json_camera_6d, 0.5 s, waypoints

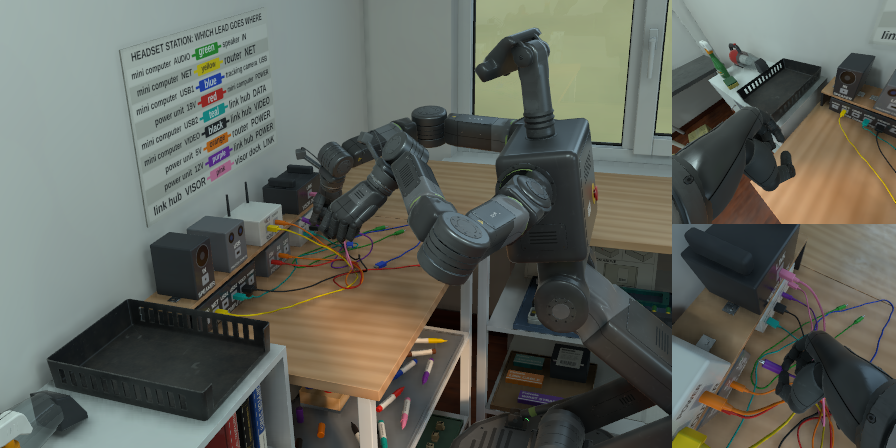R -59 9 2109, -41 90 13, 33 2 94, 0, tips 17 39 106, 19 52 108, 7 45 63, -10 43 56, -22 42 51. L 7 25 1622, -19 73 66, 80 -27 54, 7, tips 17 -31 107, 18 -62 108, 6 -43 74, -10 -40 66, -22 -39 60. Base. Camera 907, -6 -92 -38
{"right": {"position": [-0.059, 0.009, 2.109], "rotation": [-0.849, -0.429, 0.308, 0.332, 0.019, 0.943], "gripper": 0.000, "thumb": [0.017, 0.039, 0.106], "index": [0.019, 0.052, 0.108], "middle": [0.007, 0.045, 0.063], "ring": [-0.010, 0.043, 0.056], "little": [-0.022, 0.042, 0.051]}, "left": {"position": [0.007, 0.025, 1.622], "rotation": [-0.568, -0.629, 0.530, 0.800, -0.271, 0.536], "gripper": 0.007, "thumb": [0.017, -0.031, 0.107], "index": [0.018, -0.062, 0.108], "middle": [0.006, -0.043, 0.074], "ring": [-0.010, -0.040, 0.066], "little": [-0.022, -0.039, 0.060]}, "base": [0.000, 0.000, 0.000]}

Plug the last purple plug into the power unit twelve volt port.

{"right": {"position": [-0.088, 0.084, 2.133], "rotation": [-0.859, -0.425, 0.286, 0.310, 0.013, 0.951], "gripper": 0.000, "thumb": [0.019, 0.049, 0.101], "index": [0.021, 0.041, 0.102], "middle": [0.007, 0.044, 0.067], "ring": [-0.010, 0.041, 0.059], "little": [-0.021, 0.041, 0.053]}, "left": {"position": [0.007, 0.025, 1.622], "rotation": [-0.576, -0.629, 0.522, 0.793, -0.276, 0.543], "gripper": 0.006, "thumb": [0.017, -0.031, 0.107], "index": [0.018, -0.063, 0.108], "middle": [0.006, -0.044, 0.073], "ring": [-0.010, -0.040, 0.067], "little": [-0.022, -0.039, 0.060]}, "base": [0.000, 0.000, 0.000]}
